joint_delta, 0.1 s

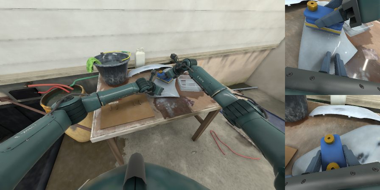R joints 66 28 -46 62 -115 56 -26, 724 -193 104, 65 39 -64, 63 -76 18, 55. L joints 72 4 -82 68 -131 36 26, 621 -150 58, 57 -61 -55, -73 -68 -1, 13. Torso joints 247. Base. Camera 112 -4 435, 77 -4 -64, -5 -100 0

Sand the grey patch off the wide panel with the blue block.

R500497498482504497491485 L498495495487516503490499 T499 B500500500
